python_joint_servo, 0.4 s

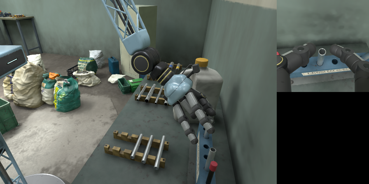R joints -29 55 -27 106 -138 26 -91, 896 -8 1018, 75 -37 -54, -42 -91 5, 25, tips 0 -25 175, 30 118 162, 0 23 178, -30 120 161. Torso joints 652. Camera 677 -473 1364, -3 87 -49, 100 3 0
arm.servo_j([-0.511, 0.952, -0.466, 1.851, -2.406, 0.460, -1.590])
arm.gripper.move(0.025)
arm.move_thumb(0.000, -0.025, 0.175)
arm.move_index(0.030, 0.118, 0.162)
arm.move_middle(0.000, 0.023, 0.178)
arm.move_ring(-0.030, 0.120, 0.161)
torso.move(0.652)

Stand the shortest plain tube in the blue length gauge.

arm.servo_j([-0.528, 0.882, -0.497, 1.922, -2.545, 0.374, -1.720])
arm.gripper.move(0.024)
arm.move_thumb(0.000, -0.026, 0.175)
arm.move_index(0.030, 0.124, 0.157)
arm.move_middle(0.000, 0.022, 0.178)
arm.move_ring(-0.030, 0.125, 0.157)
